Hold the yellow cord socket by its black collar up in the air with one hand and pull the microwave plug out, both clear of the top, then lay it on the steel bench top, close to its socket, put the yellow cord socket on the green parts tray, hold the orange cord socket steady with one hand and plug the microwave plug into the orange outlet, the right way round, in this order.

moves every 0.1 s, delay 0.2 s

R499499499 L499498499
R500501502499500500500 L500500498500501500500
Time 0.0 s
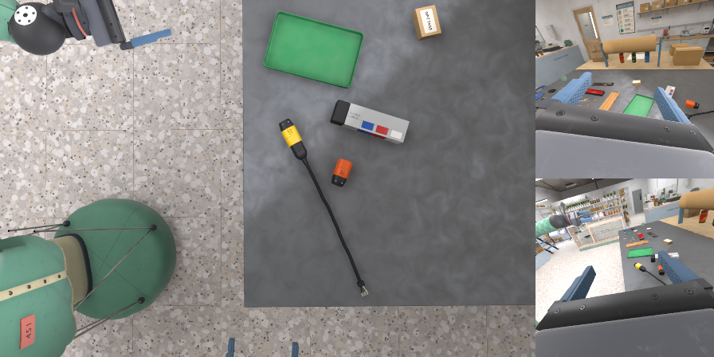C588 R498703180506507600600500494110e450790051 L452686338595507530525535410110e279693360

R501504506498499499500 L502504496499503499500
R502507511497498499500 L506510493498507498500
R503509514496498499500 L510516491497511497500
R504513520494497499500 L512522488497515496500
R506517526492496499496 L514525486496517495496
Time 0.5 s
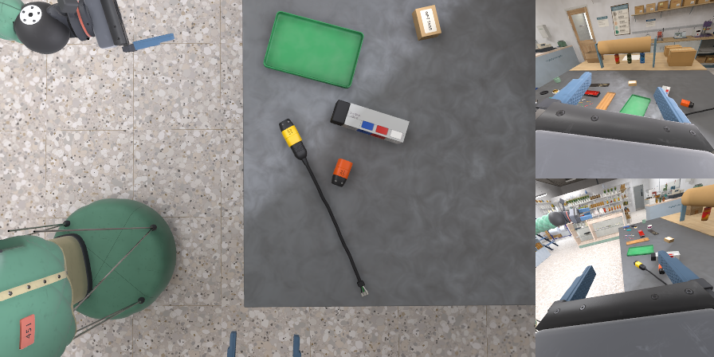C588 R500706184504511599600498496110e453789054 L454691336598506521518532407110e280695361

R507521531491495498500 L515527486496518495500
R507522533490495498495 L516528485495518495495
R506520530491496498500 L513525486496517496500
R505514522493497498500 L511520487498514498500
R503512517494497499500 L509516489499511499500
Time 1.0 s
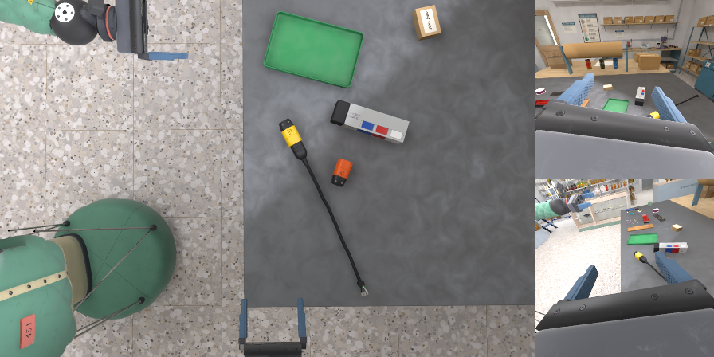C588 R503715199498525597600496504101e459786062 L462704330600498493494525403101e283706364

R503511515494497499495 L508515489499510500495
R503511516495497499500 L509515490499510500500
R503510516495498499500 L510516491499509501500
R504510516495498499500 L511516491500509502500
R504510516495498499495 L511518490500510502495
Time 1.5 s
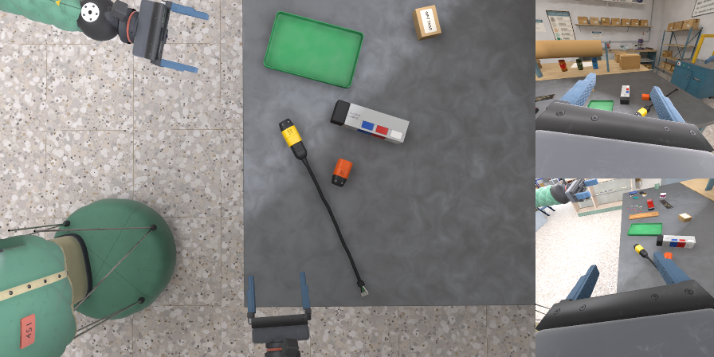C588 R505722208493535594599494510096e465783069 L467713325596497474475523406096e290717367

R505514522494497498500 L515523486501512504500
R506519528492496498495 L521529482503515506495
R508521532490495498500 L524534481505516509500
R509522532490495498495 L524532482506514511495
R508521532490495498500 L522530482507512512500
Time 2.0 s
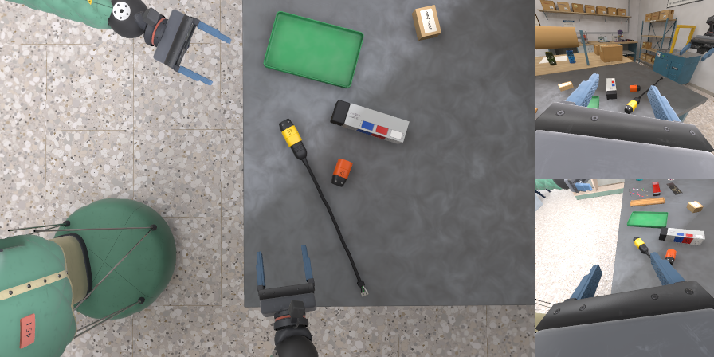C588 R509732223488548587598493517086e472778082 L478728318587507451451522416086e306721372

R507521531490495498495 L521528482508511513495
R507520531490495497500e513490538 L520527484510510514500
R507521532490495497495e507497526 L521526485511509514495e549501502
R508521532490495498500e512488539 L520524486511508514500
R509521531490495498500e511487541 L520522486512507515500
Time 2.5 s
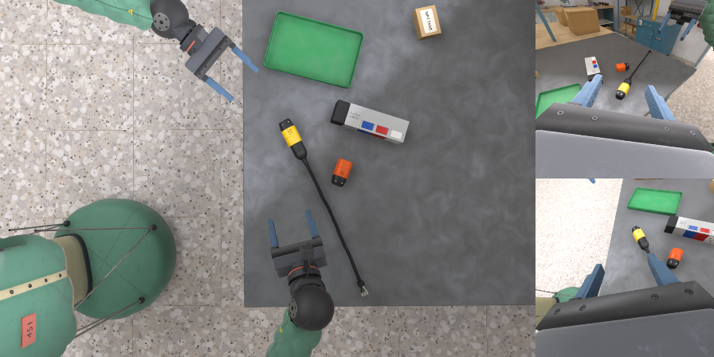C588 R513743238483562577596493527071e478774095 L488743311573531439432519429071e323723374

R508520533490495498500 L519522487512506515500
R508521532490496497500 L518520488512506514500
R508520532490496497500 L517520488512506514500
R508520531490495497500 L517518488512506514500
R508520530490495498500 L517519489512505514500
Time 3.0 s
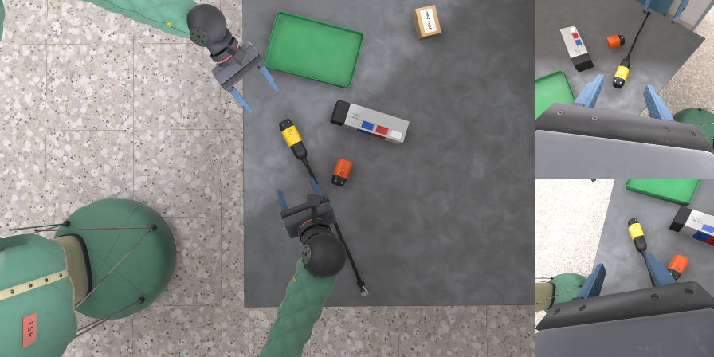C588 R518755256479575563593495536071e483767113 L499755305554559440420513442071e345721374

R508518528491496498500 L516519489512505514500
R506515524493497498500 L515516489512505513500
R504512519494497498500 L513514490511505512500
R503508514495498498500 L510510493508503508500
R502506510496498499500 L506505495505502505500
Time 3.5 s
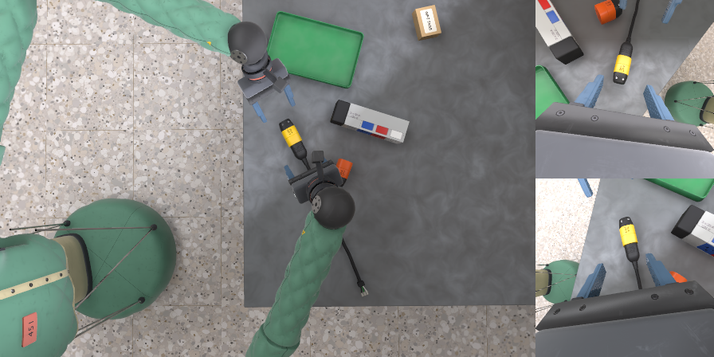C588 R522765271477584549590499544071e485759132 L508765300531581450413503451071e368717369

R501502506498499499500 L502502498503501503500
hold
R499498499
L499498498
hold
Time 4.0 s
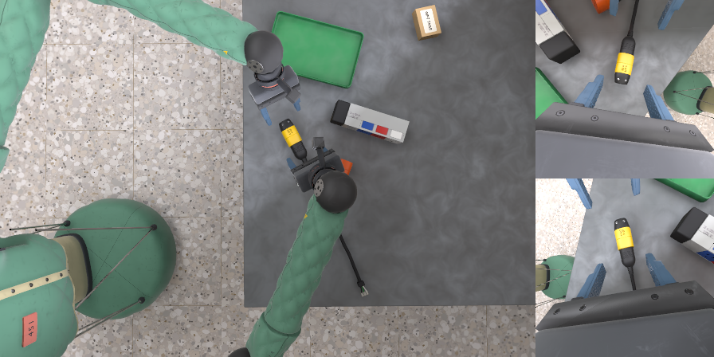C588 R523768275477587544589500546071e485756140 L510768299524586454411500454071e377716367

hold
L499498498
R498497499 L498497497
hold
hold
hold
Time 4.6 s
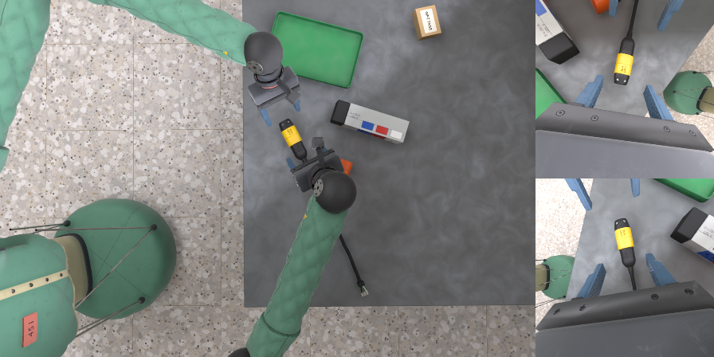C588 R523768275477587544589500546071e485756139 L510768299524586454411500454071e377716367

R499504500 L501504498
R498512503 L502512496
R497524506 L504524493
R496532509500499500495 L506532490500500499495
R496534510 L506535490e517512493
R496531509500500500489 L505531491500499500489
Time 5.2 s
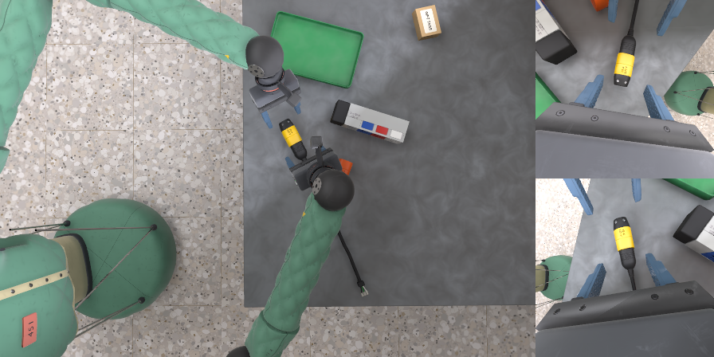C588 R522775277477587544589500546071e484760141 L512775297524586454411500454071e380719366

R496523506 L503523492
R496515503 L501515493
R497507501 L501507495
R499501500 L500501498
hold
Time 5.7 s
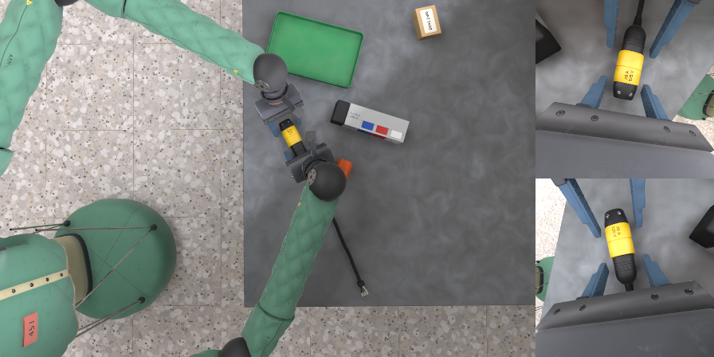C588 R521788281476587544588500547060e482765143 L514788294524586454412500453060e383722364

R499498499501500500460 L499498500500500500460
R499498499501500500460 L499498499500500500460
R499498499500500500460 L499498499500500500460
R499498499500500500463 L499498499500500500460
R499497499 L499497499500500499490
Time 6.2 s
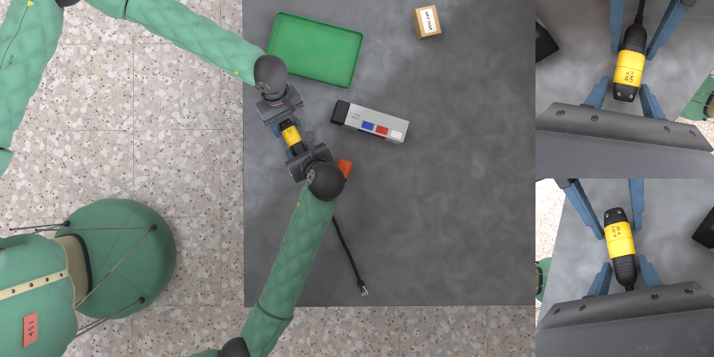C588 R521789281476586545588500547037e482765143 L514789293524586454412500453043e384722364

R499494500e497502511 L499494499501500499490
R498488501 L498488500500500500490
R497479503 L497479502
R496471504 L496471504
R496466505 L496466505
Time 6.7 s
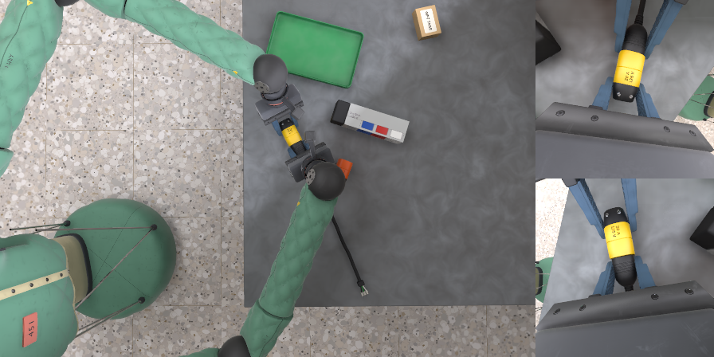C588 R520786281476586544588500547034e482764144 L514787294524586454412500453039e383721365

R496467505 L496467504
R497474503 L497474503e502494499
R498483501 L498483501e505496498
R499491500500500500500 L499491500e505500498
Le505501498
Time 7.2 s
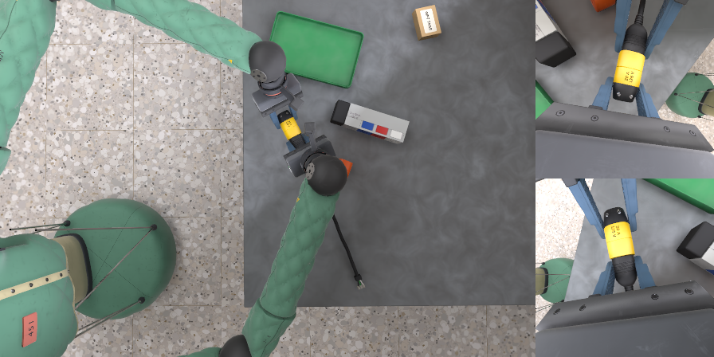C588 R519773284477587544588500547034e483758147 L512773296524586454412500453039e380718366

hold
hold
hold
hold
R499498498
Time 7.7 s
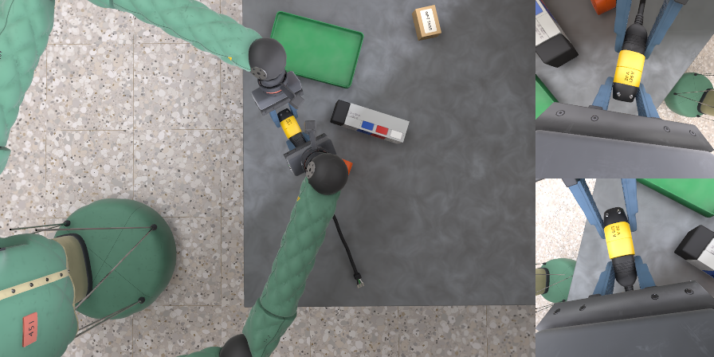C588 R519771284477587544588500547034e483757147 L512772297524586454412500453039e380716366

hold
hold
hold
R499497496 L498498501
R500497494 L497498502
R502497493 L496498504
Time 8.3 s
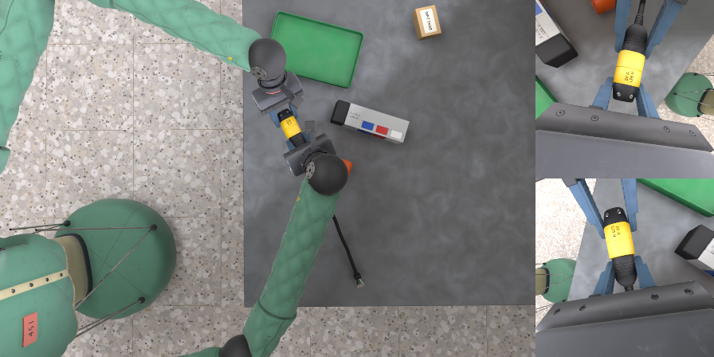C588 R519771284477587544588500547034e483757147 L512772297524586454412500453039e380716366

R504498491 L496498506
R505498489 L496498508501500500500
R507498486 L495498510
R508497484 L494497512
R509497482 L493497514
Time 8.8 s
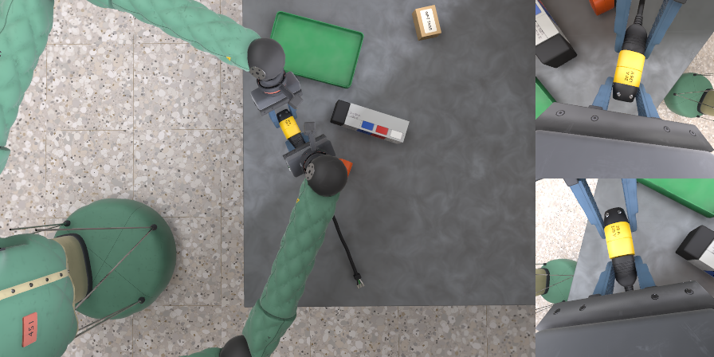C588 R518771284476586546588500547034e483758146 L512772296524585453411500454039e379717366

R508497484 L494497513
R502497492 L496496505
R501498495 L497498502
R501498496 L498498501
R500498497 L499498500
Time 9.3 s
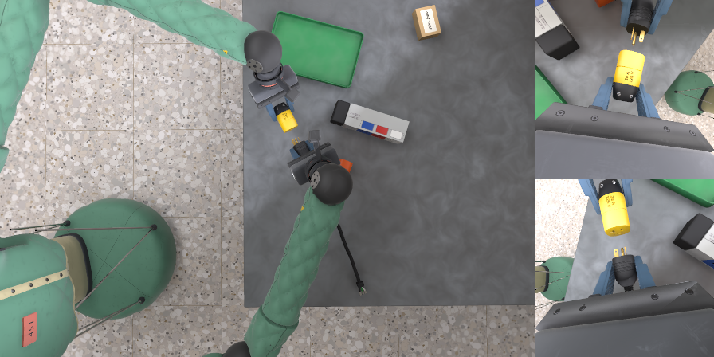C588 R521771279476586544588500547034e484757142 L510772301524586454412500453039e376717367

hold
hold
hold
R499503499501500501500
R499509499503500502500
R499520499507500503500
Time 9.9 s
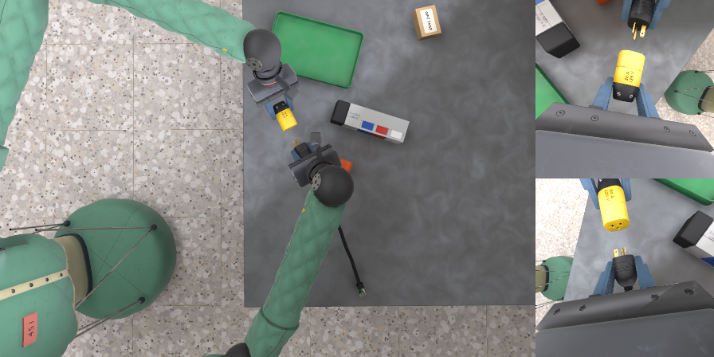C588 R522771278476586544588500547034e484757142 L510772302524586454412500453039e376717367

R499528499509500504500
R499529499508500504500
R499525500506500503500
R499519499504500501500
R499513499502500501536 L499498500
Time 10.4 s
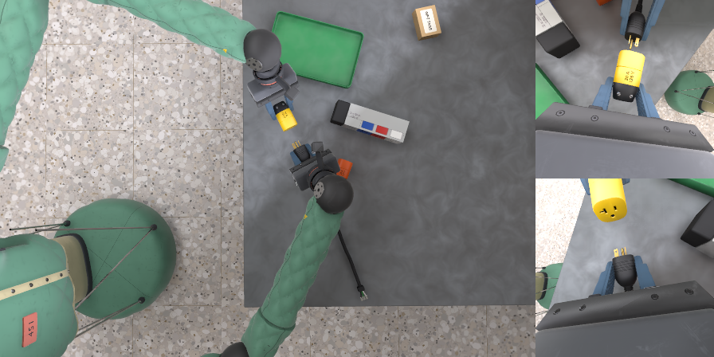C588 R522782278472580553588500547034e481768139 L510772302524586454412500453039e376717367

R499506499 L500498504500499500500
R499500499 L502498511500497500500
R500495497499500499500 L506498523500493500500
R501490495497500498500e501494508 L510498534500490500500
R502481492495500497500 L512498544500488500500
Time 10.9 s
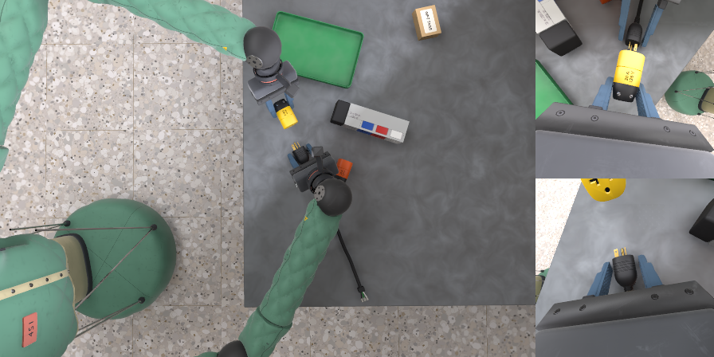C588 R522789278470577556588500547058e480773138 L510772304525586455412500452039e375717367

R503475490493500496500 L513498548501487500500
R505471488492500495500 L514498551501487500500e505500498
R505471488492500496500 L514498551501487500500e506501498
R504479490493500497500 L514498550501486500500e509502497
R502484493496500498500 L513502548501486500500e510502497
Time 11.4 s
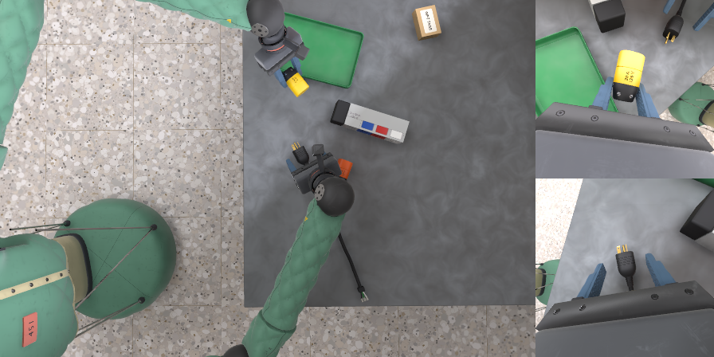C588 R524780275475584549588499547070e483765138 L517772326533586461424499435039e373717368

R500495496498500499500 L510514541501489499500e510508497
L508522530500492499500e512510497
L504530516500495500500e513514497
L501529504e513513496
L499524498501500500500e512511496
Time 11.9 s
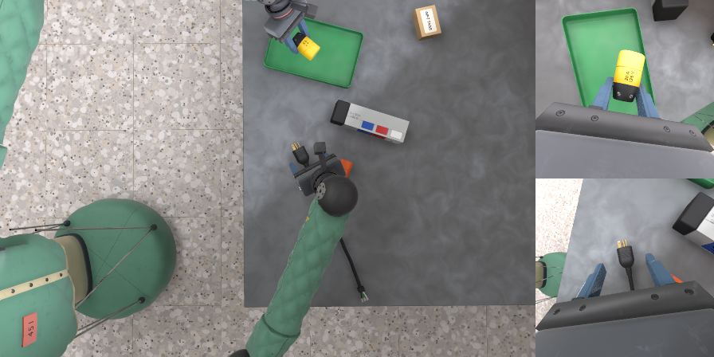C588 R525774272477588543588500547070e485758138 L523777349540586468439499421039e373718368

L499513498501500499531
L499505498
L498501499500500500500
R499498499
hold
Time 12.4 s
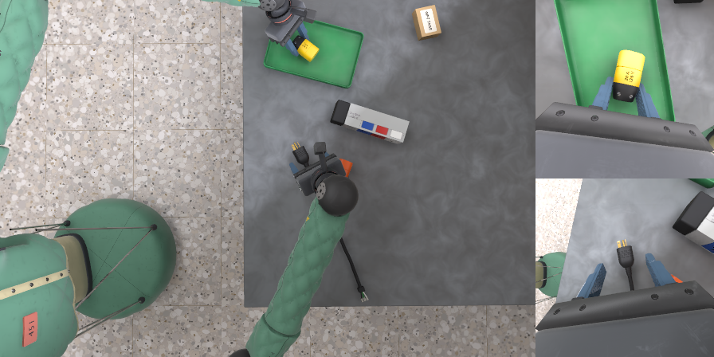C588 R525774272477587543588500547070e485758138 L523788351541586470440500420041e374721368

hold
L499497498
L498492499
L496486501
L492474504
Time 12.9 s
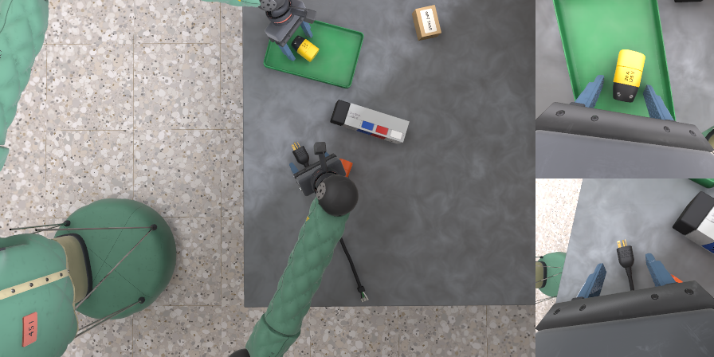C588 R525774272477587543588500547070e485758138 L523788350541586469440500420070e374721368

L490464505500499500500
L491457499500495500500
L494458489500491500500
L500469477500487500500
L505482469500484500500e512489496
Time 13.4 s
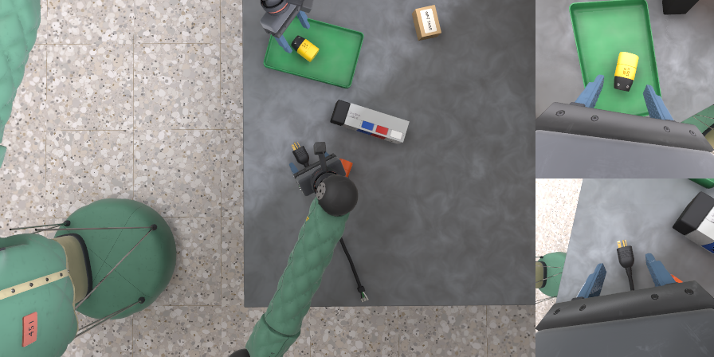C588 R525774272477588543588500547070e485758138 L520775352542586471442500418070e369718369

L509494464500482500500e515492495
L510496464500482499500e518493494
R499498499 L509498464500482499500
L509498464500482499500
L509497463500482500500
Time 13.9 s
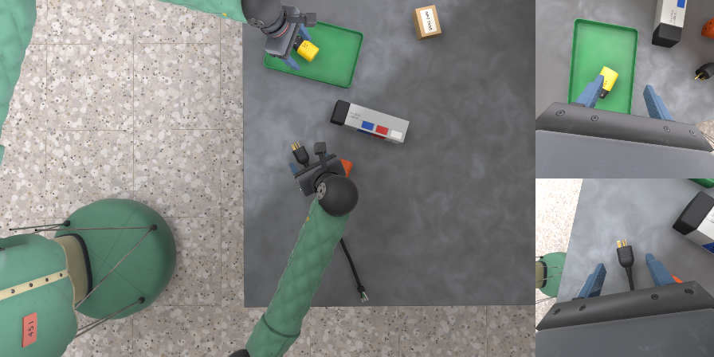C588 R525774272477587543588500547070e485758138 L523767337549586483468500405070e371712368

L509498464500482500500
L508498468500483500500
L507498471500486499500
L505498479500490499500
L502498486500493500500
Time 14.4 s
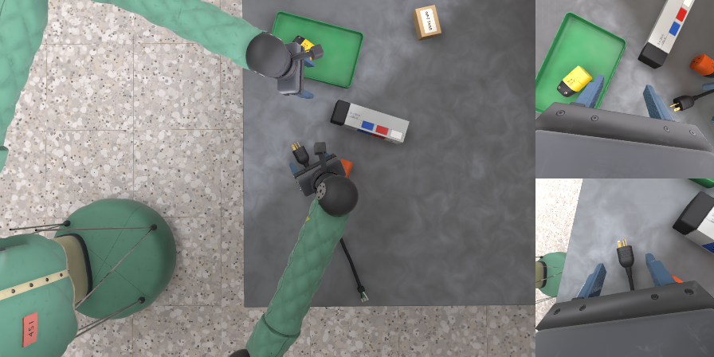C588 R525774272477587543588500547070e485758138 L528767320552586499499500400070e381709365

R498498500
hold
R499498499
hold
R499499498 L500498498
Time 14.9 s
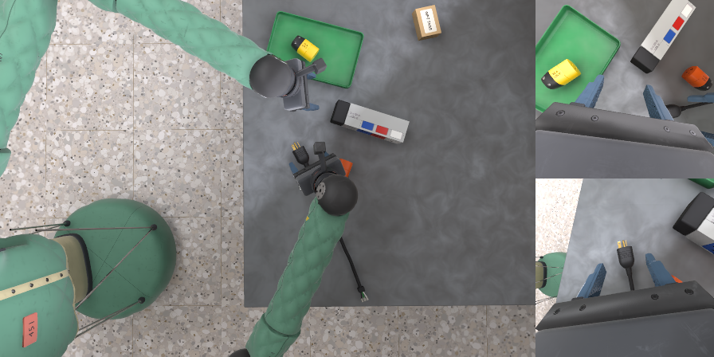C588 R525774272477588543588500547070e485758138 L530767314552585505510500400070e386708363

R498502500
R498508501
R497516504
R496523506500501500494
R495525507
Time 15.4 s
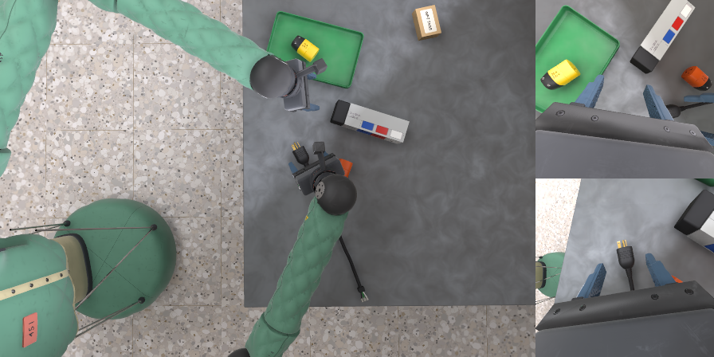C588 R525778273477588543588500547070e484760138 L530767314552585505510500400070e386708363

R495524506500500500490
R496518504
R497511503
R498503501
hold
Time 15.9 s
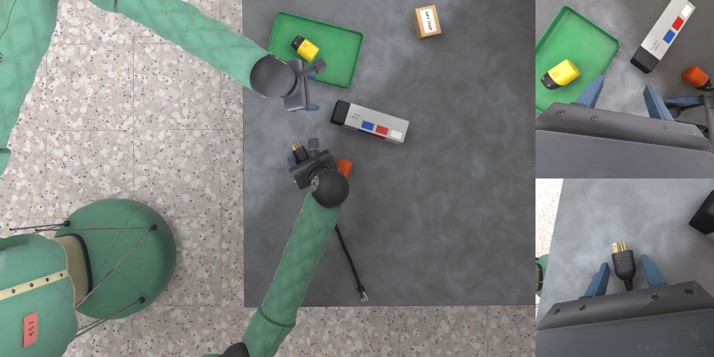C588 R523788276477588543589500546055e482765140 L530767314552585505510500400070e386708363

hold
R499498499500500500460
R499498499500500500460 L499498499e506498497
R499498499500500500460 Le507500497
R499498498500500500460
R499498499501500500490
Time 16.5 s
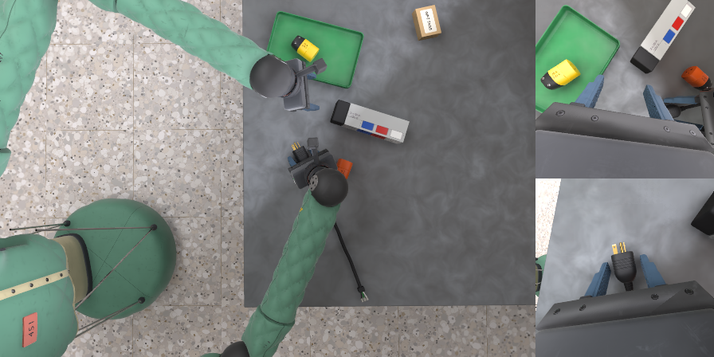C588 R523789277477588543589500546042e482765140 L530767314552585505510500400070e386708363

R499499499501500500490
R499495499500500499490
R499489499500499499500
R500478497500497500500 L500498497500499500500
R502467495500496500500 L501498492500497500500
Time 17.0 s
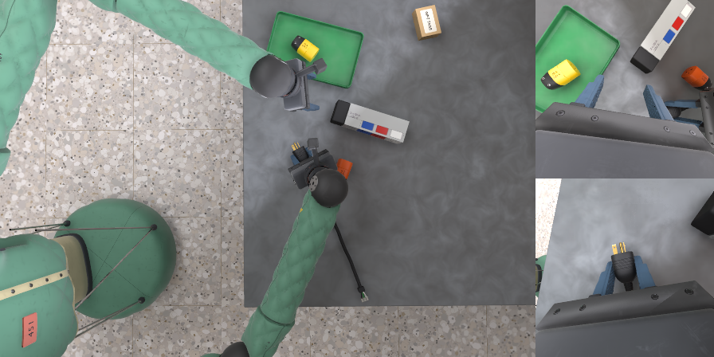C588 R523789277477587543589500546034e482765140 L530767314552585505510500400070e386708363

R511464487500495500500e504483508 L503499485500493500500
R523471475500494500500 L505500478500489499500
R533482465500495500500 L508501471501485499500
R536491461500496500500 L510501466501483500500e538495479
R537496460500497500500 L510501464501482500500e542495475
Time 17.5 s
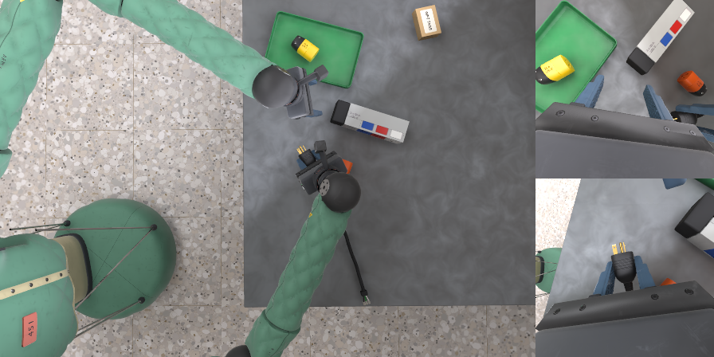C588 R528776271475588541585500553034e484758139 L532767309551585509519499402070e391707360

R538496460500497500500 L509501464501481500500e544497472
R537497461499497500500 L508501464500481499500e544499470
R537497461499496499500 L509501463500480499500
R537497461500496499500 L509501463501480499500
R538497461500497499500 L509501463501481500500
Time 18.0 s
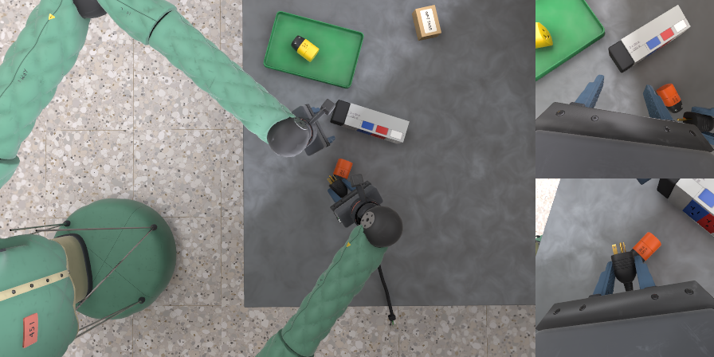C588 R548774252471587540581500558034e487752132 L537769292546585526549500413070e409704349

R535503462500497500500 L508501463501481500500
R529511468500495500500 L508502463500481500500e542503459
R518520479500494499500 L508502463500481500500e540504458
R505528493499495499500 L509501463501481499500e539506456
R496527502499496499500 L508501465501482499500e536507456
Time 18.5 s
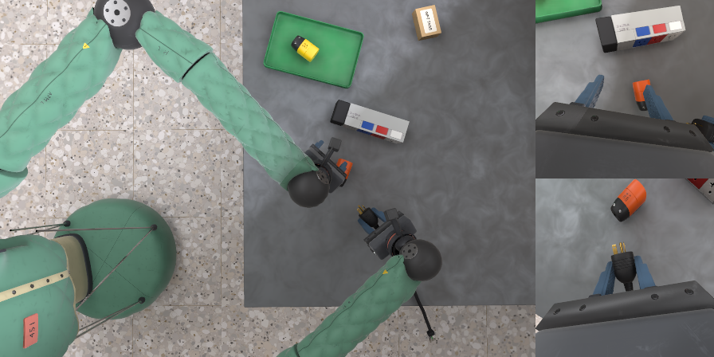C588 R566776234469587538577500564034e488747130 L542771273535584541576500435070e428703333

R494521504500497500500 L507501467501484500500
R495510502500498500500 L505500474500487500500
R496504500 L503499481500491500500
L501499489500494500500
hold
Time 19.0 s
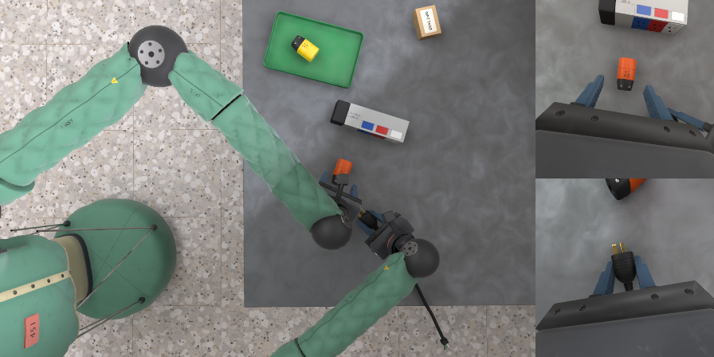C588 R567787233466587535573500569034e487750133 L547772257521584550592500460070e443703315

L499498498
R499498500
hold
L500501500
L500506502
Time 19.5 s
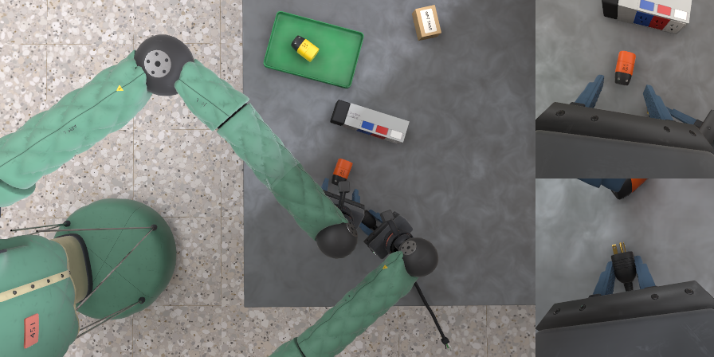C588 R567788233467588535572500569034e487751133 L547772254519584551594500465070e445704312

L500513505
L502521508500501499500
L503526510500501499496
L502527510
L502522508501500500491
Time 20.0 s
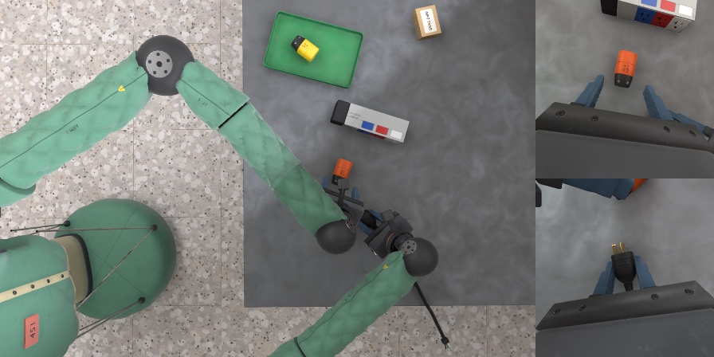C588 R567788233467588535572500569034e487751133 L548778256519584551594500465070e445707313

L501515506
L500508503
hold
L499499499
L499498499500500500460
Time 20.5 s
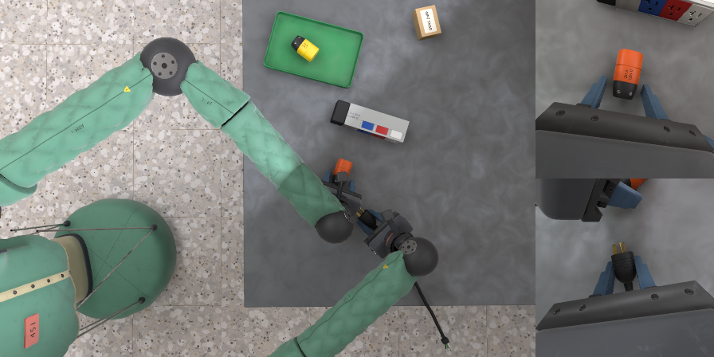C588 R567788233467588535572500569034e487751133 L549789260519584551594500465060e445713314

L499499499500500500460
L499498499500500500461
hold
hold
L499498499500502500500
